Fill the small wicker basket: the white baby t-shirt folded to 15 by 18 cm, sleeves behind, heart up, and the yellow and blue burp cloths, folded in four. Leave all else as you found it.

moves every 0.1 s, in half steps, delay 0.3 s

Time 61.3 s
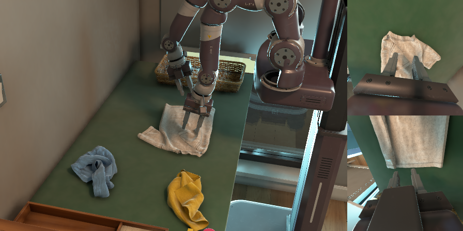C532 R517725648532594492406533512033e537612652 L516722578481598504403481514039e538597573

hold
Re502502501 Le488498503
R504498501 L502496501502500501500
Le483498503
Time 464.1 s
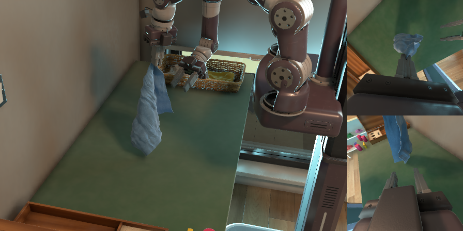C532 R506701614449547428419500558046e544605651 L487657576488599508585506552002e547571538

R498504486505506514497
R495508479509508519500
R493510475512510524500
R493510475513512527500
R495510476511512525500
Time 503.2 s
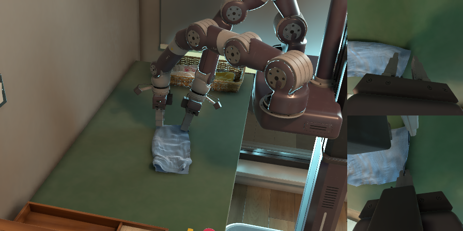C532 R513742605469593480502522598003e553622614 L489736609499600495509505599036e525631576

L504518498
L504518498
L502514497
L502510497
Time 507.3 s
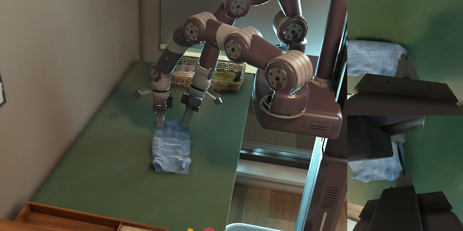C532 R513734600469593481501520598003e554614610 L490734601499600498506503600002e522623572

R500470466 L499470464500496497500
R500472466501500498500 L499472464500496497500
R500474463501500498500 L500474463
R500476463 L500474463501496498500
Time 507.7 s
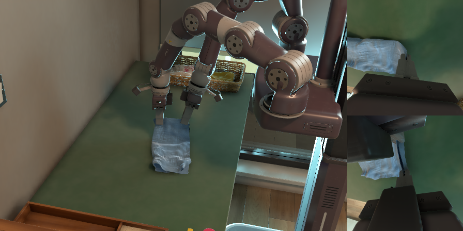C532 R512727594471594483501518598003e554607606 L489727595500600498504502600002e521614568

R501476461501500498500 L500474463501496498500
R500476463503500500500 L498474462500496497500
R500478463 L498478462500496497500
R501482461 L499482460
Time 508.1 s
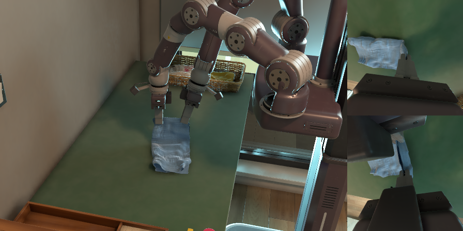C532 R512721586472595484501517598003e554602600 L489722587502600499501501600002e520608563

R501492458501498498500 L501490458501496498500
R501500458 L499498457
R501508458 L498508459501496498500
R499514460502500501500 L499512460500496497500
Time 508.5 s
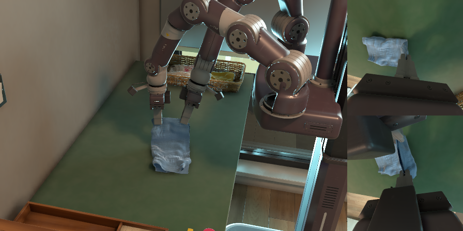C532 R512717578472595485502516599003e555598595 L488717579503600499499501600002e519602558

R501518461 L499516460501496498500
R501518461502500501500 L498516462501496498500
R501518461 L500518463
R501520464502500501500 L500520463501496498500
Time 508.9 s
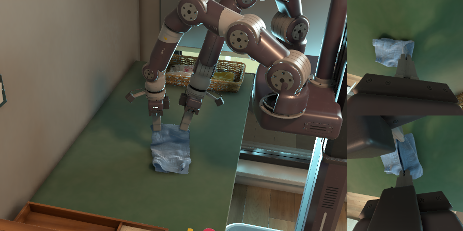C532 R511719569473595487501514599003e554600588 L488719570505600500496500600002e516602552

R500522466502500501500 L500522463
R502524467 L499522464501496498500
R502526467502500501500 L499524467
R502528470503498502500e504536481 L500526470500496500500e491512491
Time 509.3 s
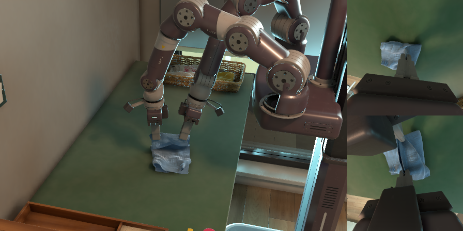C532 R511723561472595488501513599003e554605583 L487723562506600502493499600002e513604547

R502524477e503532485 L500522476500496500500e483520485
R503516485e500520490 L500514483
R505508494500500500500e497510493 L500506493502498501500
Re498504499
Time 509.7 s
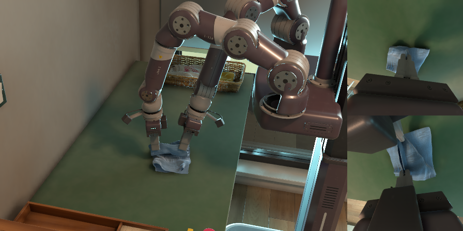C532 R510729554471595490501510599003e554612577 L487729554508600502491498600002e510608543

L502498501500500500500
hold
hold
R503506500 L501502498
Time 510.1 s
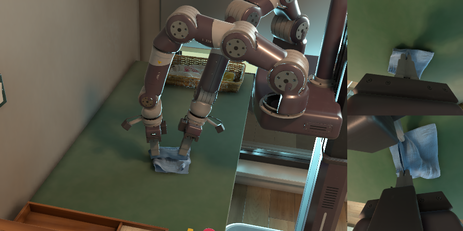C532 R510731551471595490500510599003e554615576 L487731552508600503490497599002e508610541

R504512495 L501508496500498500500
R506516492502500501500 L503514492
R507518490503500502500 L504518488501498498500
R508520489 L504520488503496500500
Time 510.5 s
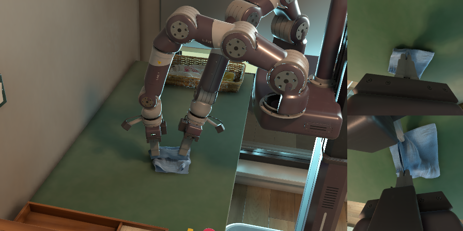C532 R510732551471595490500510599003e554615575 L487732552508600503490498599002e508610541

R507520487502500501500 L504518488
R506518492 L503514490500498500500
R506512495 L502510494
R506506499500500500500
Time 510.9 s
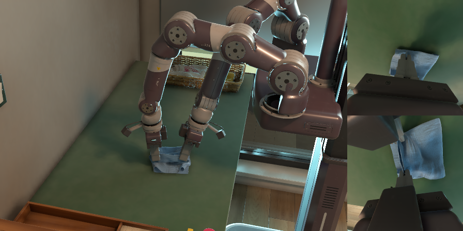C532 R511736548470595492500508600003e555620574 L487736549509599504488497599002e507614539

hold
hold
hold
R503500502500500500525 L502498501500500500525
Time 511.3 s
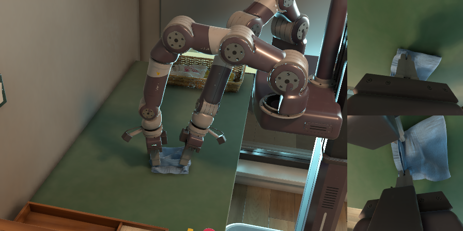C532 R511739547469595493501508600003e556623572 L488739548509599505487497599002e506616538

hold
hold
R502496501
hold
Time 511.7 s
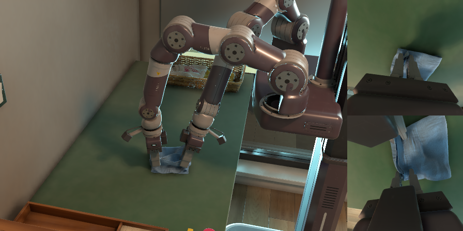C532 R511739547469595493501508600028e556623572 L487738548509599505487497599026e506616538

L502498501
hold
hold
hold
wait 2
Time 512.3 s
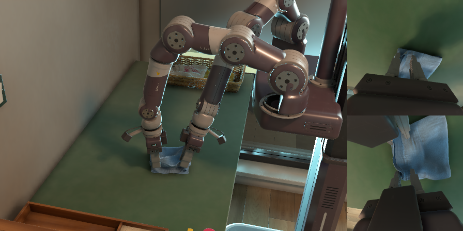C532 R511739547469595493501508600028e556623572 L487739548509599505487497599027e506616538

L505498504
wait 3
R501494488493500500500 L501492488499494502500
R500488476488498499500 L502486477496490502500
R500474473488492496500 L502476470495488504500
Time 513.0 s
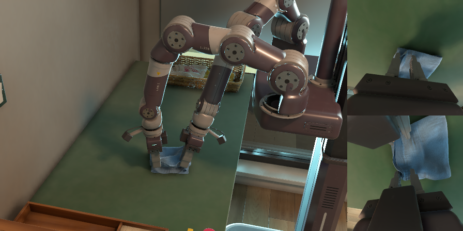C532 R511739547469595493501508600028e556623572 L488739548509599505487497599027e506616538

R502464477491488496500 L501466468495488504500
R501458481491486496500 L501460468494488505500
R502458487494484495500 L501458471494490505500
R502464494498482496500 L500458470496490505500
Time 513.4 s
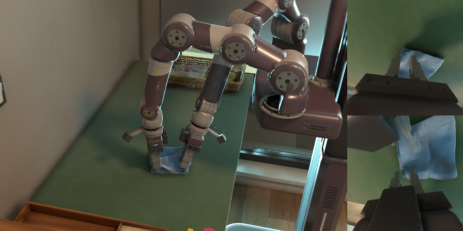C532 R511736543471595486498514599028e554620572 L488736544507600503481498598027e506613536

R503474500500480497503 L499460467498488503500
R499480504503478500500 L499462464499488502500
R494482508504476501500 L497466463499488502500
R492484511504476501500 L497468463499488502500
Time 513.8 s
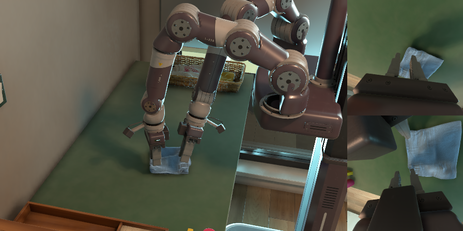C532 R511728540476595479487518597028e549610570 L487727537504600500473501596027e508604532

R491486513504478501503 L495466462499488502500
R488488513503476502500 L495468462499486502500
R485488514503476502500 L495468462499486502500
R485490514506476502500 L498470462499486502500
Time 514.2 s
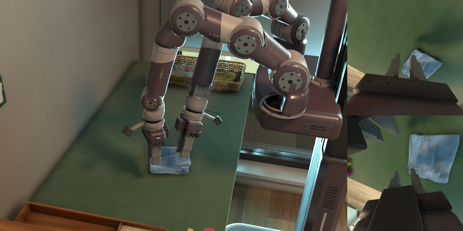C532 R510724541480595477471516594031e544605569 L486720529502600500464500593027e510598526

R484492515506474502503 L499470460499486502500
R482492514507470500500 L503470462500486500500
R484494515509470501500 L506472465500486500500
R483496517510470503500 L511474464500488500500
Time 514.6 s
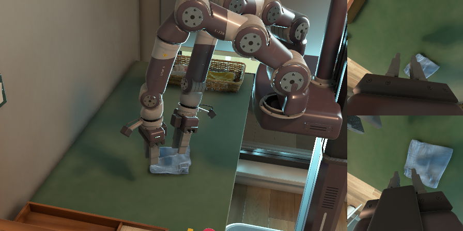C532 R507722544483596477454513588034e540602571 L485714520500600500455500589027e513592519

R484496515512468501504 L517476463500488500500
R483496517512468501500 L519474464500486500500
R481496519510470503500 L521476468498486499500
R480498518509470501500 L520480472497488500500
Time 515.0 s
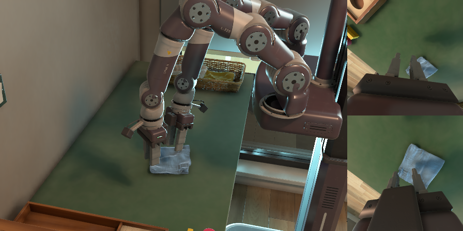C532 R503721547488597480436508577037e538603574 L486708512500600501446500584027e516588513

R480498518510468500503 L518482476499488502500
R480498518510468500500 L517486480500488500500
R479498515510470500500 L516488485500490500500
R479500515510470500500 L515490489498492499500
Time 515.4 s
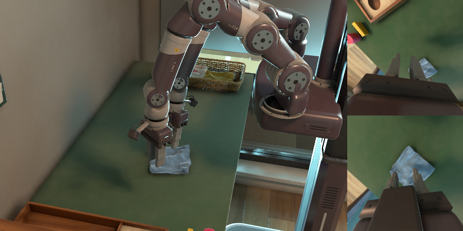C532 R498721550491598485420502560041e536604576 L489703504500600500438500578027e520583509

R479502515508468499504 L514490491498494499500
R481506516510470497500 L513490492500494500500
R479506515510470497500 L512492494500494500500
R479506515508470499500 L512494494500494500500
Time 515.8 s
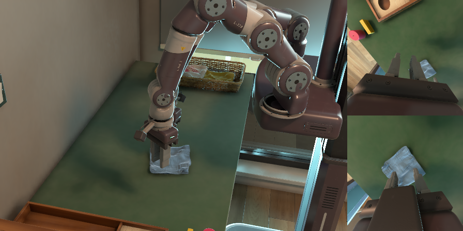C532 R493721553495599491408499540044e534607577 L492701500500600500432500573027e523581506

R478508514508470499500 L511494495500494500500
R483506510507476497500 L508494499
R490504507506484499503 L506496499500498500500
R496502505503490500500
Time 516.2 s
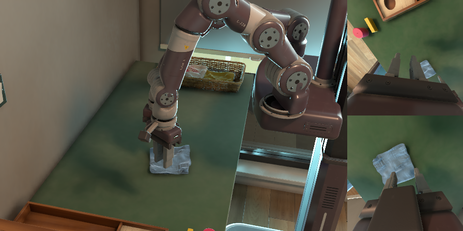C532 R488723556499600496401500517048e532613578 L495700498500600500429500570027e525579505

hold
R502498501
L503498502
hold
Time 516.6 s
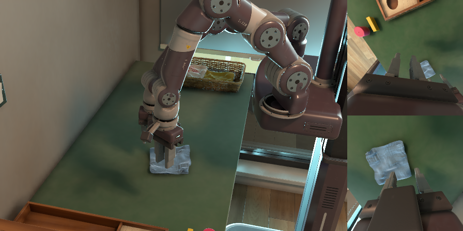C532 R485724558501600500400501503051e530617578 L495699498500600500427500569027e525579505

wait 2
R504506501500498500500
R507514500500496497500
R508524499501494496500
R508528499499494494500
R507530497499492494500
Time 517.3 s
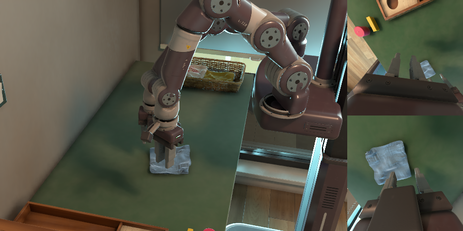C532 R485725558501600500400501503051e530618578 L496699498500600500428500569027e525579505

R506532499501492496500
R504532501500496497500
R503530502
R503524502
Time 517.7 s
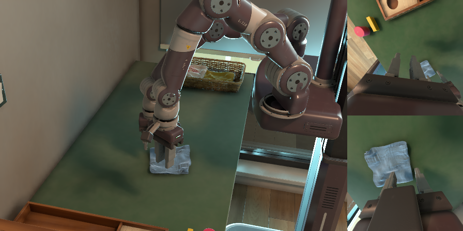C532 R486731557505600500400505498051e529624577 L496699498500600500428500569027e525579505

R502516501
R502506501
hold
hold
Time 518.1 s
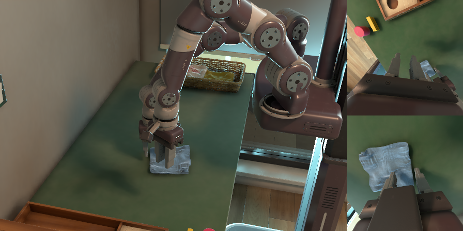C532 R487738557507600500400507496051e529631577 L496699498500600500428500569027e525579505

R502498501
hold
R502500501
R502506501
R502510501
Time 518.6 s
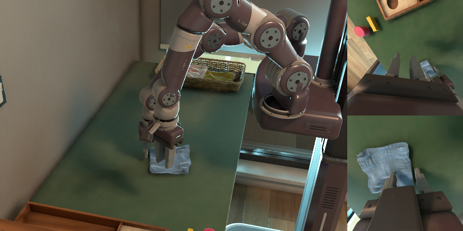C532 R487739557507600500400507496051e529632577 L496699498500600500428500569027e525579505

R504514501
R504516501
R502512501
R502506501
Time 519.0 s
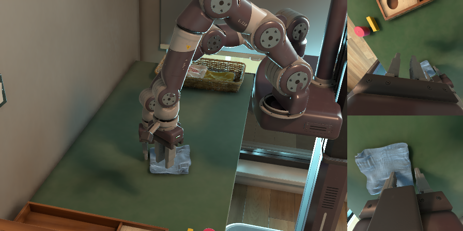C532 R487740557507600500400507496051e529634577 L496699498500600500428500569027e525579505

hold
hold
hold
R502502501
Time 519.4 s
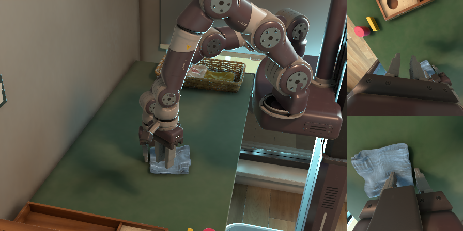C532 R487743557507600500400507496051e529637577 L496699498500600500428500569027e525579505

R502504501
hold
hold
hold
hold
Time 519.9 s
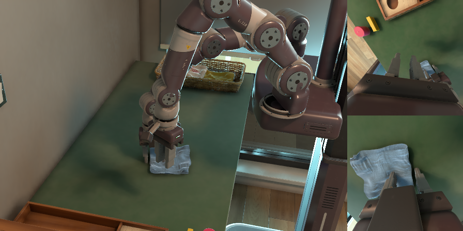C532 R487744557507600500400507496051e529638577 L496699498500600500428500569027e525579505

R503500502
R503504502
hold
hold
R502498501
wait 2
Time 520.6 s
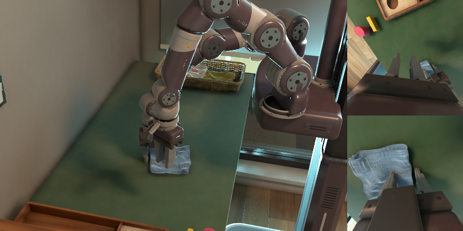C532 R487745557507600500400507496051e529638577 L496699498500600500428500569027e525579505

R502502501
R502504501
hold
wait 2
R506502502500500500491
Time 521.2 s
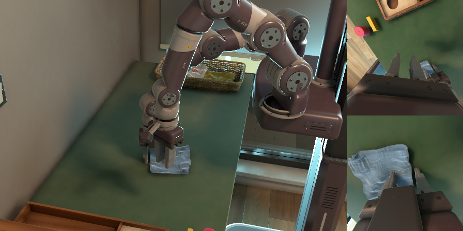C532 R487745557507600500400507496051e529639577 L496699498500600500428500569027e525579505

R509502501500500500483
R510502503
R509502501499500502490
R509502501
R509504501500500500490
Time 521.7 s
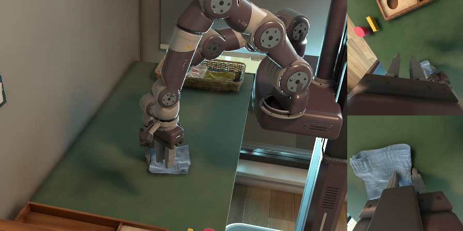C532 R488745557507600501400507496034e529638577 L496699498500600500428500569027e525579505

R510504503500500500490
R509504501500500500492
R512504501
R513506502500500500494
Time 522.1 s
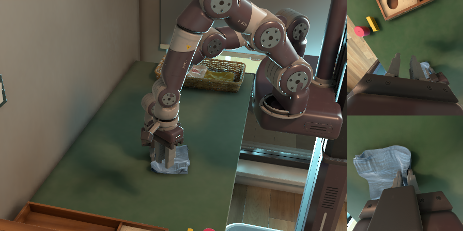C532 R489745557507600500400507496016e529637577 L496699498500600500428500569027e525579505

R513506502500500500494
R513506502500500500495
R512506504501500498495
R510506503501500498495
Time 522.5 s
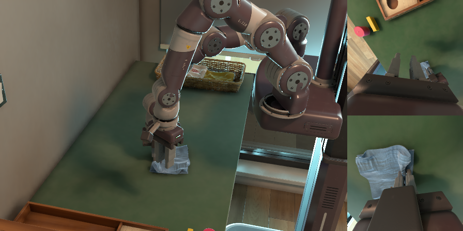C532 R490744557506600500400506496010e529635576 L496699498500600500428500569027e525579505

hold
hold
hold
R508500503
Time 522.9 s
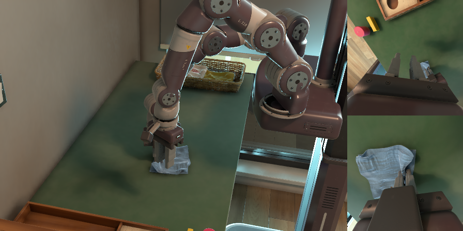C532 R490744557505600501400506495009e529634576 L496699498500600500428500569027e525579505

R509492504
R508484503
R505478504
R506474502
R508472503
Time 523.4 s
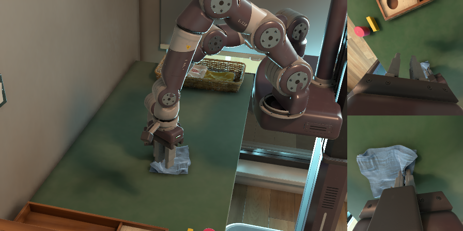C532 R491743557506600501400506495008e529633576 L496699498500600500428500569027e525579505

R510472503
R512474501
R510478500
R509484501
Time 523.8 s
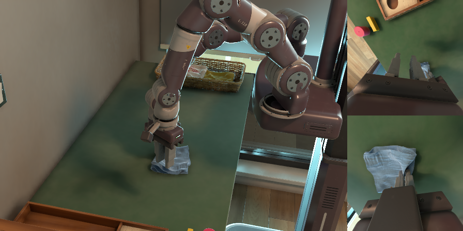C532 R492739557506600501400506496006e530628576 L496699498500600500428500569027e525579505

hold
hold
hold
hold
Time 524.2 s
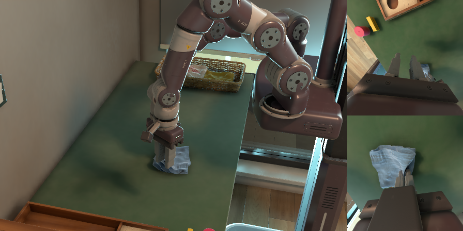C532 R493734557506600501400506496006e530623576 L496699498500600500428500569027e525579505

R506492502
R509488501
R512484501
R513482502
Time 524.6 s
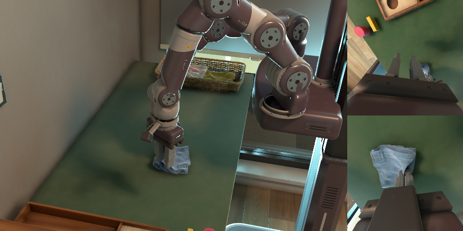C532 R494734558506600501400506496006e530623576 L496699498500600500428500569027e525579505

R513480502
R513480502
R514480501
R514480501
